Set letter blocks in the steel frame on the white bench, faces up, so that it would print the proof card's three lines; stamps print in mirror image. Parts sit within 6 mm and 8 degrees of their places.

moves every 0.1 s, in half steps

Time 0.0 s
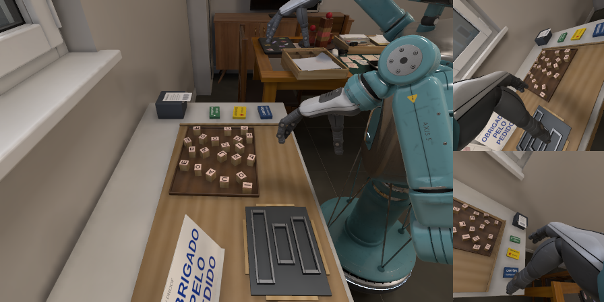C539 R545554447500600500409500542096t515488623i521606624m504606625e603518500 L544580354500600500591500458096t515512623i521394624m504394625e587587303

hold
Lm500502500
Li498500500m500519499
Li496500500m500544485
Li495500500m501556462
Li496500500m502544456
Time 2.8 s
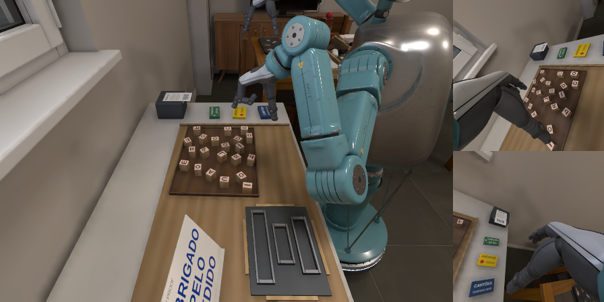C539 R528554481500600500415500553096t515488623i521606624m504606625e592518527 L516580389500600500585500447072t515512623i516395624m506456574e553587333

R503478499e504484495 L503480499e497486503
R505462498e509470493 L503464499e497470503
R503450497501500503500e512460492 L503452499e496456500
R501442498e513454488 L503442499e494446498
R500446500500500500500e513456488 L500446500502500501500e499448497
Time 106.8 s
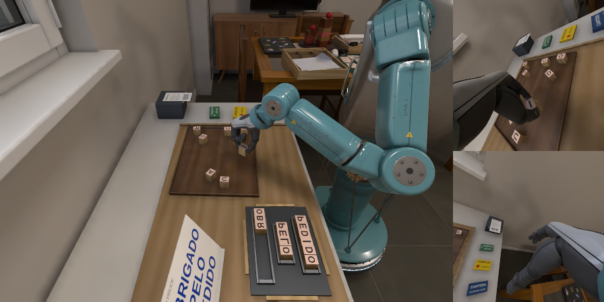C539 R528526481500600500415500553096t515488623i521606624m504606625e598493521 L511614389500600500579501439011t515472624i515436626m507457567e588587338

L515500375498466499500
L515502375498466499500m500500497
L515502375498466499500
L514500377498466499500
L514502377500466500500t500491498m500499499
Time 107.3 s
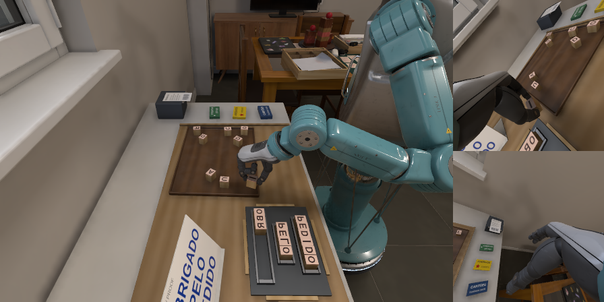C539 R528526481500600500415500553096t515488623i521606624m504606625e598493521 L515614356500600500594500466011t515472624i515436625m507456563e605584337

L513502378500466500500
L514504383498466499500
L512514404498468499500
L509522428497470501500
L505520461497480501500
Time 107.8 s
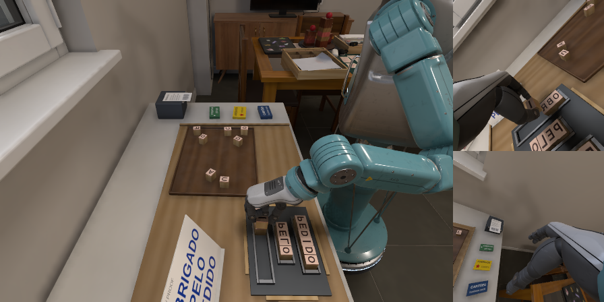C539 R528526481500600500415500553096t515488623i521606624m504606625e598493521 L518616330500600500600500493011t515472624i515436625m507456563e611583338

L501512486498490499500
L499506497
hold
hold
hold
L499506502502500501500
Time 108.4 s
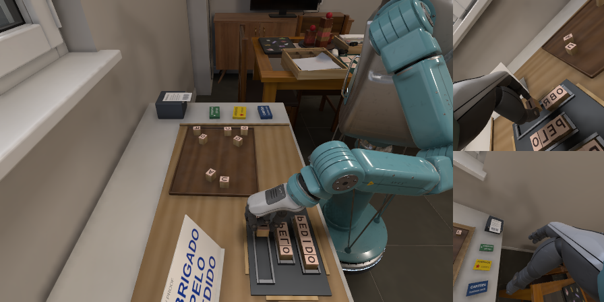C539 R528526481500600500415500553096t515488623i521606624m504606625e598493521 L518618327500600500600500500011t515472624i515436625m507456563e611584339

L499512502503500499500
L501520503503500499500
L501526503
L501530503
L500528504
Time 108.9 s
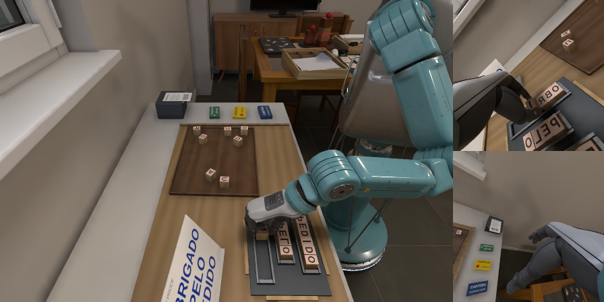C539 R528526481500600500415500553096t515488623i521606624m504606625e598493521 L519624328501600501600499500011t515472624i515436625m507456563e611585340

L499522504
L499514502
L500506500
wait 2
Lt501493498i501507498
Lt500498500i500502500
Lt500501500i500499500
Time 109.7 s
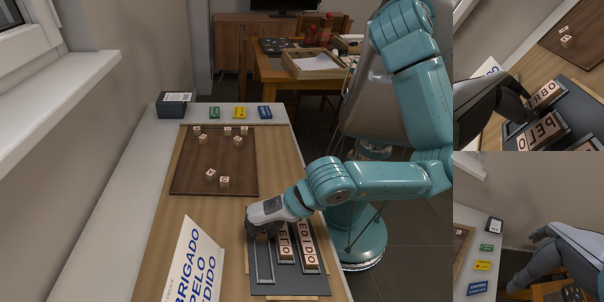C539 R528526481500600500415500553096t515488623i521606624m504606625e598493521 L518627328501600501600499500011t515472624i515436625m507456563e611586341

Lt500501500i500499500
L498500499t500502500i500498500
Lt500502500i500498500
L497492501t500506500i500494500m500500502
L495482502499498502500t500507500i500492500m500501506
L490464513499490502500m500502507
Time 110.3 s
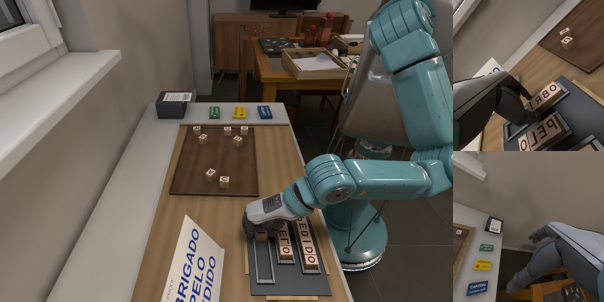C539 R528526481500600500415500553096t515488623i521606624m504606625e598493521 L518626328500600501600500500021t515478624i515429625m507456565e611586341

L486452531500480500500m500501507
L473458563501474498500m500500506e470524516
L460472592500470500500
L451486609500466500500
L450496616500466500500
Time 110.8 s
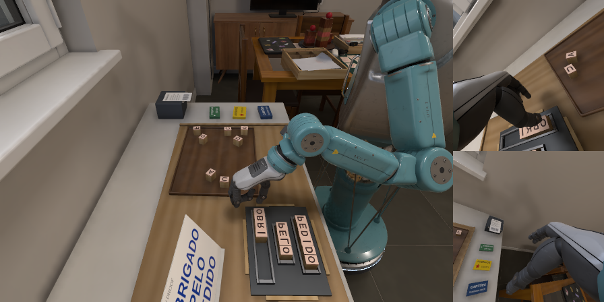C539 R528526481500600500415500553096t515488623i521606624m504606625e598493521 L510617347500600501597500524025t515481624i515425625m507457573e601593346

L449498618500466500500
L449498618500468500500
L448500617500468500500
L448502617500466500500
L449500618500466500500
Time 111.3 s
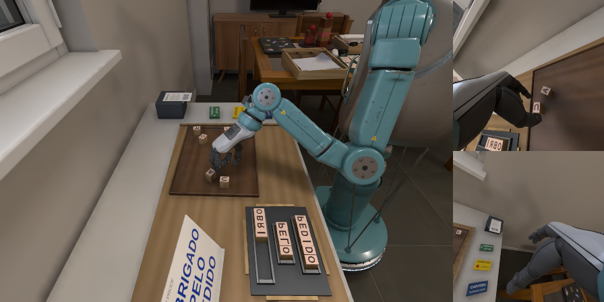C539 R528526481500600500415500553096t515488623i521606624m504606625e598493521 L496617378500600501585500553025t515481624i515425625m507457574e577602364

L449498618500468500500
L449500618500468500500
L448500617500468500500
L449502618500468500500
L452504612500468500500
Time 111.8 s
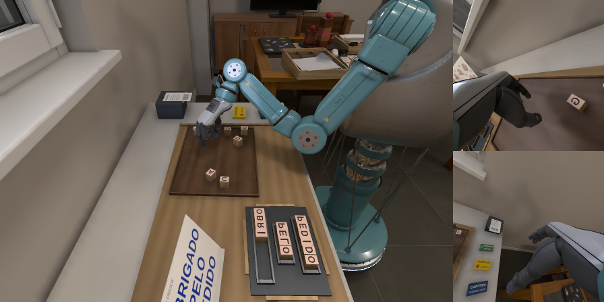C539 R528526481500600500415500553096t515488623i521606624m504606625e598493521 L484617406500600500568499574025t515481624i515425625m507457574e556600393

L460514592499470502500
L471524568499472502500
L485524537502482501500
L494518515502492501500
hold
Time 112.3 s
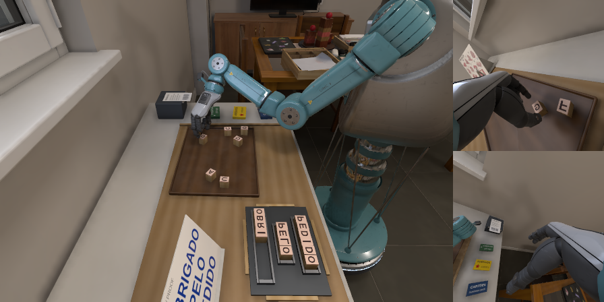C539 R528526481500600500415500553096t515488623i521606624m504606625e598493521 L477622424500600500548500587025t515481624i515425625m507457574e549593410

hold
hold
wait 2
L501500498
hold
hold
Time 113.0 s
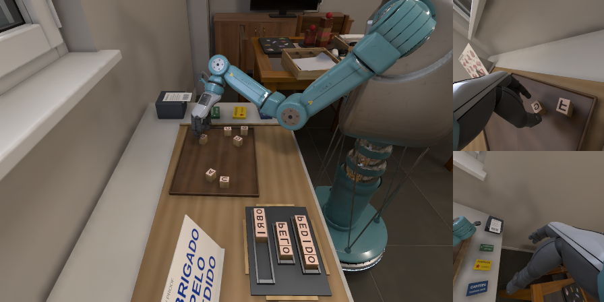C539 R528526481500600500415500553096t515488623i521606624m504606625e598493521 L477622424500600500549500587025t515481624i515425625m507457574e550594410

hold
L498510499t500494500i500505500
L498520499500498500500
L500526500i500505500
L502524501t500495500i500505500
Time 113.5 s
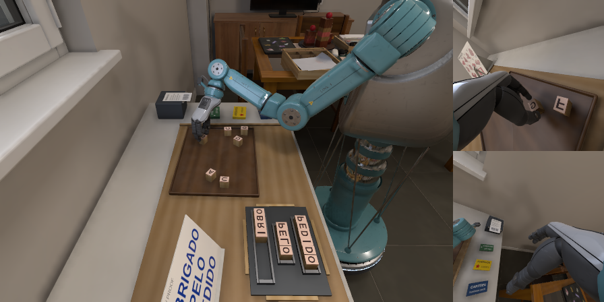C539 R528526481500600500415500553096t515488623i521606624m504606625e598493521 L477626424500600500548500588017t515476624i515430625m507457574e550594410

L499516502i500505500
L500508500t500496500i500506500
Lt500496500i500506500
L500500500t500495500i500501500
Lt501497499i501504499
Lt501493498i501508498m500500498
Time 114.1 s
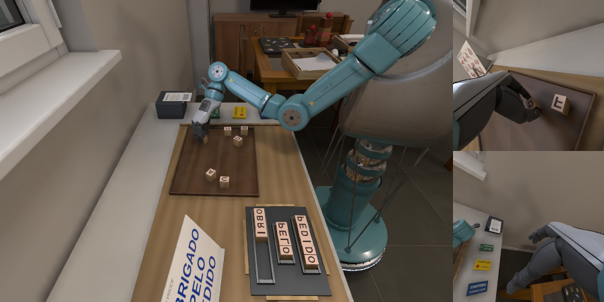C539 R528526481500600500415500553096t515488623i521606624m504606625e598493521 L477627424500600500548500588011t515472625i515434626m507457574e551594410

L500494500t501492497i502511497m500500497
L500484500
L502462494498504499500t500490498i501510497m500500497e490498487
L506446485498510499500m500500497
L516446459500520500500t501490498m500500497
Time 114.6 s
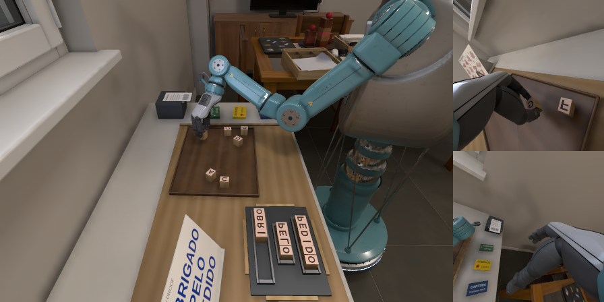C539 R528526481500600500415500553096t515488623i521606624m504606625e598493521 L477620423500600500551500586011t515472624i515436625m507457570e549594408

L530456430500526500500
L540474404500530500500m500500497
L545490391501530498500e558536418
L547498385501530498500
L547500385498530499500m500500497
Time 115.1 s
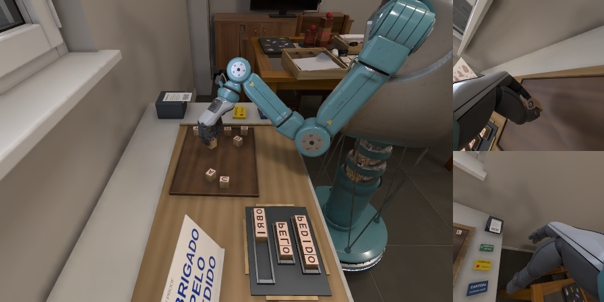C539 R528526481500600500415500553096t515488623i521606624m504606625e598493521 L487614398500600501572499570011t515472624i515436625m507457566e561603386

L547500385498532499500
L547500385500530500500
L548500383500530500500m500499499e582488401
L548500383498530499500e586478403
L549500386498530499500e588472419
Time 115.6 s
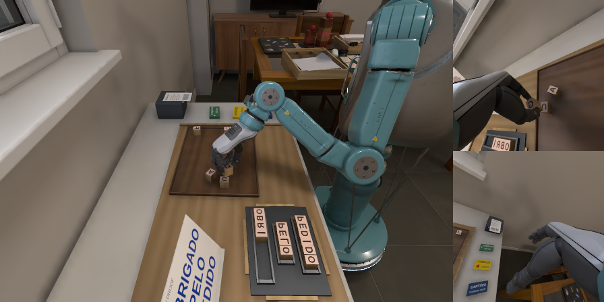C539 R528526481500600499415500553096t515488623i521606624m504606625e598493521 L498614371500600500587500549011t515472624i515436625m507456563e582602360

L548500388500530500500
L547500385500530500500
L548500383500530500500
L547502385500530500500
L547504392500530500500
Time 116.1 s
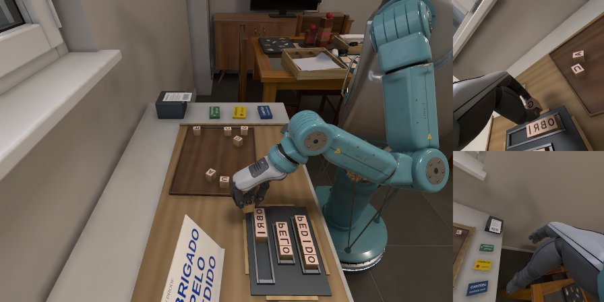C539 R528526481500600500415500553096t515488623i521606624m504606625e598493521 L512614337500600500598500520011t515472624i515436625m507456563e603592345

L538512410500530500500
L528520434500526500500
L514520465498518499500
L505514487498510499500
L501508498
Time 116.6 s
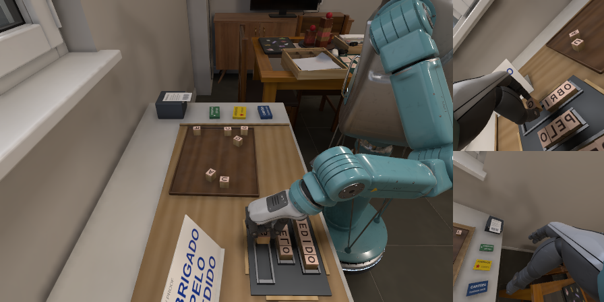C539 R528526481500600500415500553096t515488623i521606624m504606625e598493521 L518618322500600499600500501011t515472624i515436625m507456563e609586340

hold
hold
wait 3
L501500503
hold
hold
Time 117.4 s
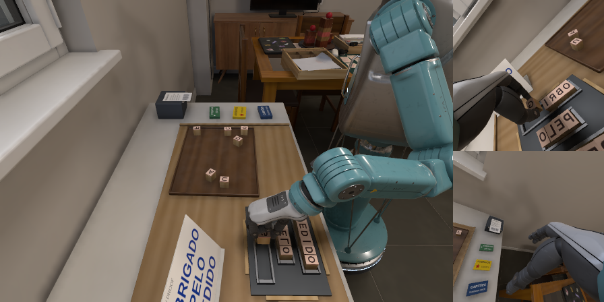C539 R528526481500600500415500553096t515488623i521606624m504606625e598493521 L518618322500600499600500500011t515472624i515436625m507456563e609586340

hold
L499506497503502499500
L499512497505502498500
L498520499
L499526502
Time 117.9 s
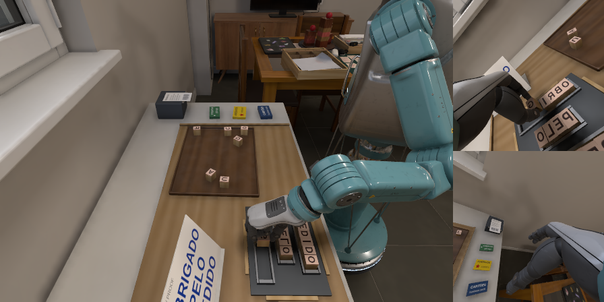C539 R528526481500600500415500553096t515488623i521606624m504606625e598493521 L518622322501600502600499499011t515472624i515436625m507456563e608586340

L501530503500502500500
L500528504
L501520503
L499512502
L500506500
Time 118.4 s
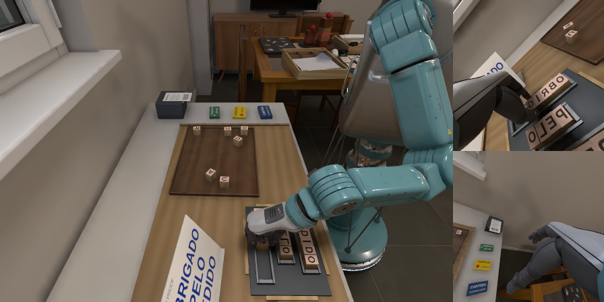C539 R528526481500600500415500553096t515488623i521606624m504606625e598493521 L518627323501600502600499498011t515472624i515436625m507456563e609588342

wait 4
Lt500495499i501505499
L500500500500498500500t500501500i500501500
Li500499500
Lt500502500i500498500
L498500499499500502500t500502500i500498500
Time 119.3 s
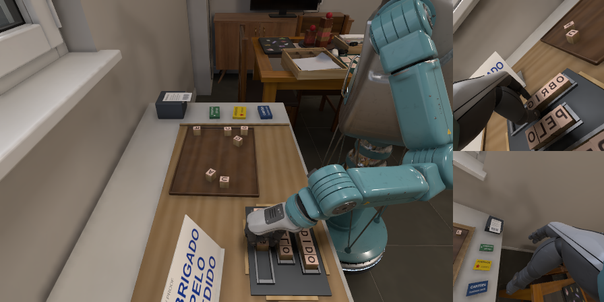C539 R528526481500600500415500553096t515488623i521606624m504606625e598493521 L518627323501600502600499499014t515474625i515435626m507456563e609588343

Lt500503500i500497500
L496492500t500508500i500492500m500501504
L495482502t500506500i500492500m500500506
L490466515500494500500m499500507
L481454531500484500500m499500506e485508505
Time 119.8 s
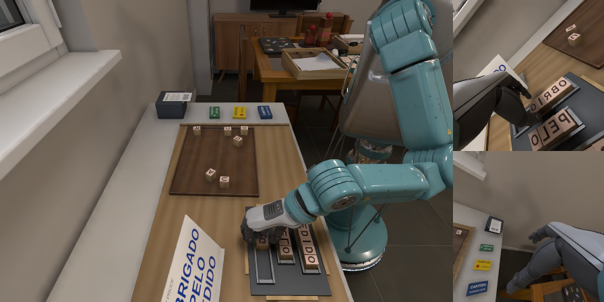C539 R528526481500600500415500553096t515488623i521606624m504606625e598493521 L517623324500600501600500501025t515481625i515426626m507456568e608588342

L465458561498468499500m499500505e469526520
L450474588498454499500m500500504
L440488603500446500500m500500502
L438494609500444500500m500500501
L435498610500442500500m500500501
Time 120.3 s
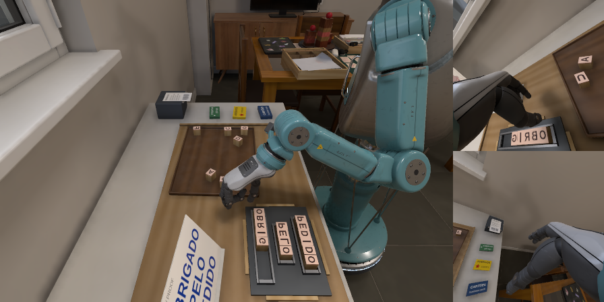C539 R528526481500600500415500553096t515488623i521606624m504606625e598493521 L504617347500600501592499540026t515481624i515425626m506456574e593598352

L435500610500442500500
L435502610500442500500
L439504605497444501500
L450512588497454501500
L464522565500468500500
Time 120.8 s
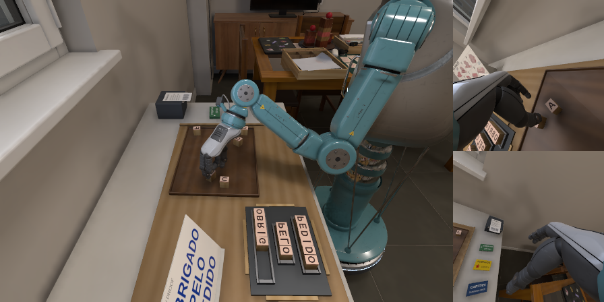C539 R528526481500600500415500553096t515488623i521606624m504606625e598493521 L489618374500600500561500579026t515481624i515425626m506456574e567603374

L480522535500482500500
L492516514
L499510502
L500504500
hold
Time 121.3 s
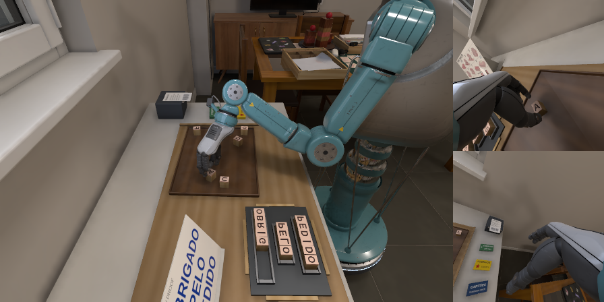C539 R528526481500600500415500553096t515488623i521606624m504606625e598493521 L486622379500600500554500584026t515481624i515425626m506456574e564603380

hold
L500510500t500495500i500506500
L500520500
L500526500t500495500i500506500
L500524500t500495500i500506500
L500516500t500496500i500506500
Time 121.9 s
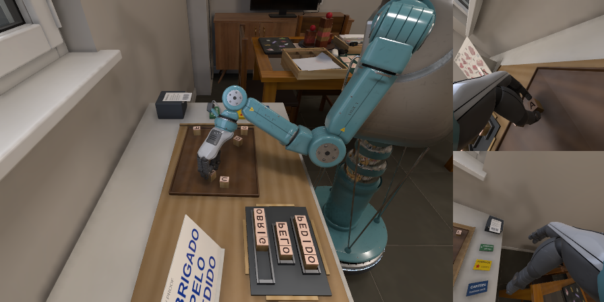C539 R528526481500600500415500553096t515488623i521606624m504606625e598493521 L486627379500600500555500584017t515476625i515431626m506456574e566604380

Lt500495500i500506500
L500502500t500495500i500506500
Lt500499499i500503499
Lt501495499i501506498m500500499
L500500500t501491498i502510497m500500497
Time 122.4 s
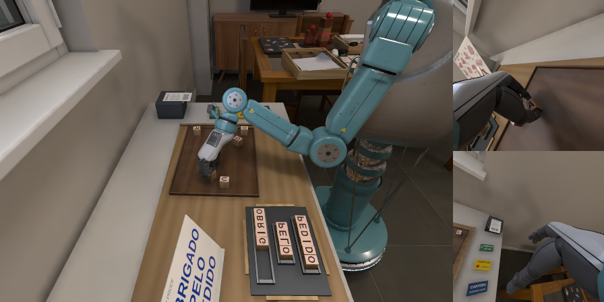C539 R528526481500600500415500553096t515488623i521606624m504606625e598493521 L486628379500600500555500584012t515474624i515436625m506456574e566604380

L500494500
L500484500502500501500t501490497m500500497
L501464496502504501500i501509497m500500497
L504448491500510500500m500500497
L514446471500522500500i501510497m500500497
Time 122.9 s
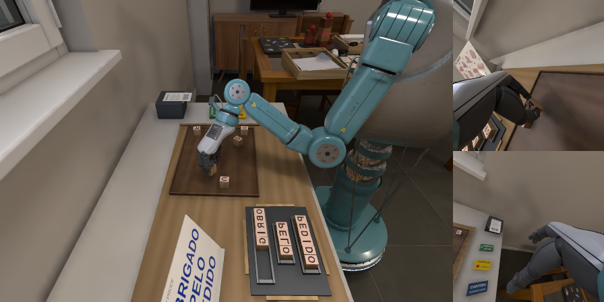C539 R528526481500600500415500553096t515488623i521606624m504606625e598493521 L487619377500600500559500581011t515473624i516437625m506456569e565603379

L526454450501530498500
L539472429501536498500m500500497
L546488415500538500500e570494420
L550498406500536500500e585488422
L551500402500536500500t501490498m500500497e587484433
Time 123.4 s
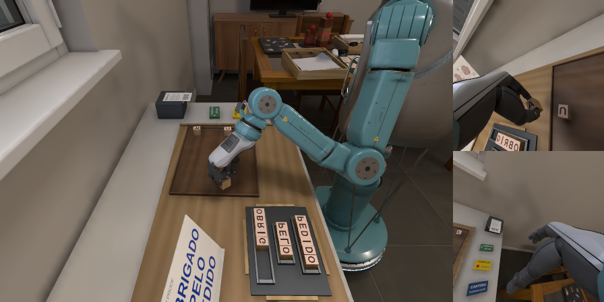C539 R528526481500600500415500553096t515488623i521606624m504606625e598493521 L498614356500600501582499557011t515473624i516437625m506456566e579601361

L551500402500536500500e585478443
L551500404500536500500e581474448
L551500404500536500500m500499498e575470452
L553502405500536500500e566468457
L550502406500536500500e556464462
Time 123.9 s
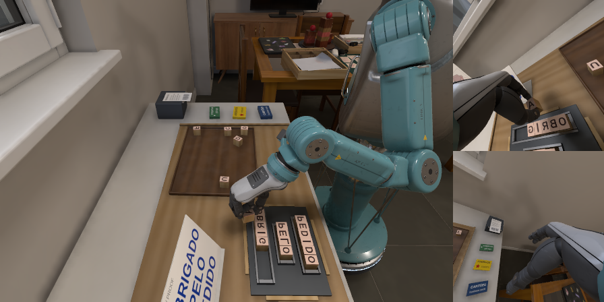C539 R528526481500600500415500553096t515488623i521606624m504606625e598493521 L511614331500600500596500527012t515473624i516437625m506455562e599594347

L545504412500536500500e545464466
L535512432500536500500
L525520454500532500500
L514518475500522500500
L506514491
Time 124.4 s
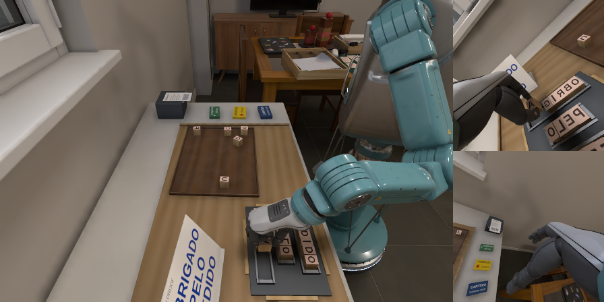C539 R528526481500600500415500553096t515488623i521606624m504606625e598493521 L518618317500600501600500501012t515473624i516437625m506455562e606587340

L501508498498504499500
hold
L499500502500500500500
hold
hold
L500506500
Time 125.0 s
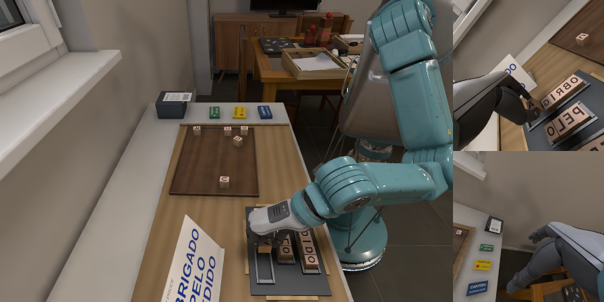C539 R528526481500600500415500553096t515488623i521606624m504606625e598493521 L518618317500600500600500500012t515473624i516437625m506455562e606587340

L500512500500502500500
L501520503
L501528503
L500530504
L499528504
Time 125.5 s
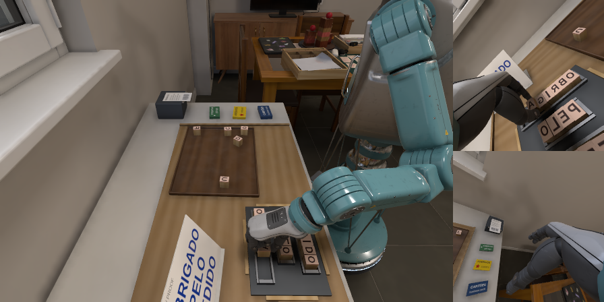C539 R528526481500600500415500553096t515488623i521606624m504606625e598493521 L518625318500600500600500499012t515473624i516437625m506455562e607589342

L499520502
L500512500
hold
L500502500
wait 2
Lt501493499i501507499
Lt500498500i500502500
Lt500501500i500499500
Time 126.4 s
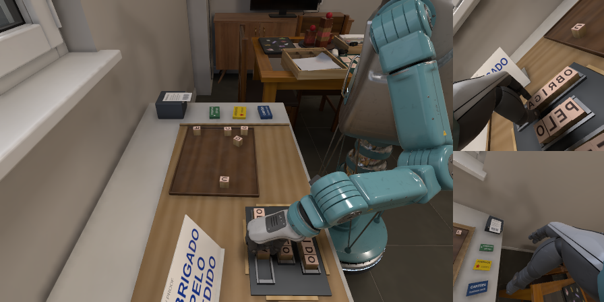C539 R528526481500600500415500553096t515488623i521606624m504606625e598493521 L518627318500600500600500499013t515473624i516436626m506455562e607590343

Lt500501500
Lt500502500i500498500
Lt500502500i500498500
L499494502t500505500i500494500m500501502
L499484504499498502500t500504500m500501506
L499464514499490502500t500502500
L498452533500484500500i500498500m500500506
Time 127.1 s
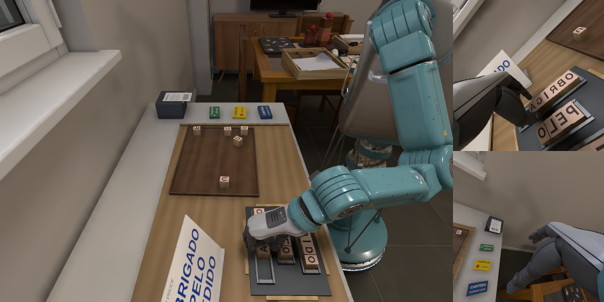C539 R528526481500600500415500553096t515488623i521606624m504606625e598493521 L518623319500600500600500502021t515479624i515429626m506456567e607589343

L493458568500478500500m500500506
L489472599500474500500m500500506
L488486618500472500500m500501503e486542552
L486496623502472501500m500500502
L484500627502472501500
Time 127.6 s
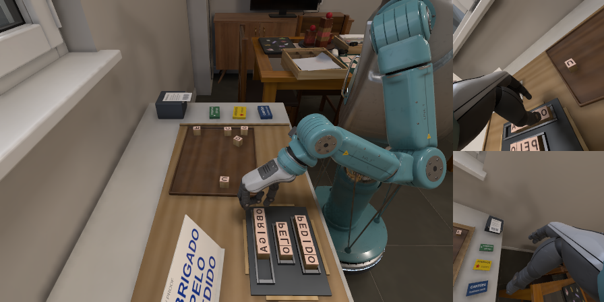C539 R528526481500600500415500553096t515488623i521606624m504606625e598493521 L516617345499600500597501525021t515479624i516428626m506457573e605598354

L484500627501472498500
L487498626501472498500e453526542
L488500624500470500500e448522544
L488500624500472500500e439524556
L484500627502472501500e429520560
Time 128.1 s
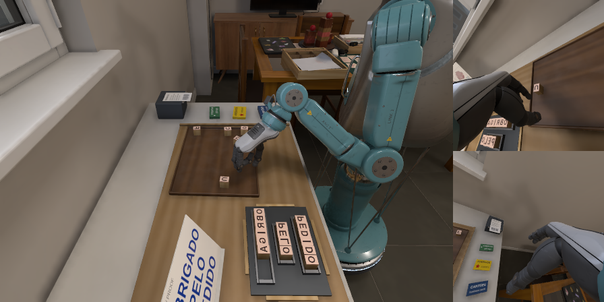C539 R528526481500600500415500553096t515488623i521606624m504606625e598493521 L512617378500600500587500550021t515478624i516428626m506456574e593606368

L484500627500472500500e427514570
L487502626500472500500e434512592
L487504626501472498500e450508616
L487506620501472498500e470500630
L489514599500474500500e487494611
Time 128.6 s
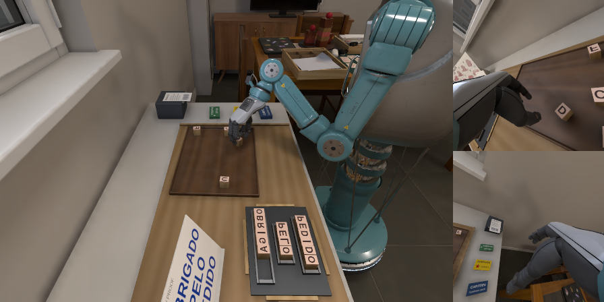C539 R528526481500600500415500553096t515488623i521606624m504606625e598493521 L509617411500600500570500571021t515478624i516428626m506456574e578608395

L493524572500478500500
L495524539500486500500
L499516514502492501500e500498506
L499508502
L501504498500500500500
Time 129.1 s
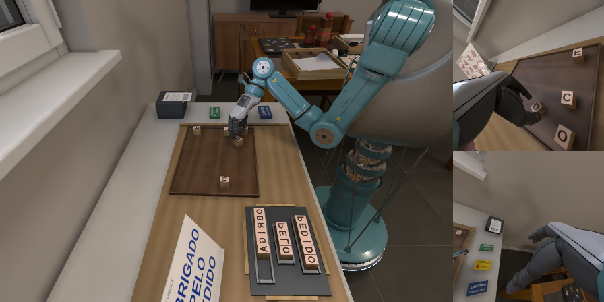C539 R528526481500600500415500553096t515488623i521606624m504606625e598493521 L508622421500600500561500579021t515478624i516428626m506456574e577607404

L500502500
hold
Lt500497500i499503500
L500508500t500495500i499506500
L500518500i500506500
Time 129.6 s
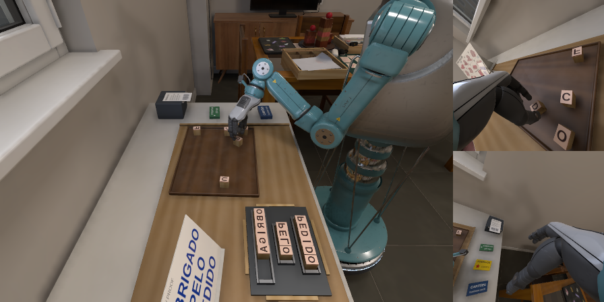C539 R528526481500600500415500553096t515488623i521606624m504606625e598493521 L508623421500600500562500579016t515475624i515432626m507456574e577607404

L501526498t500495500i500507500e506504490
L501524498t500496500i500507500e502504484
L500516500t500496500i500506500
L500508500t500496500i501507500
Lt500499500i500503499
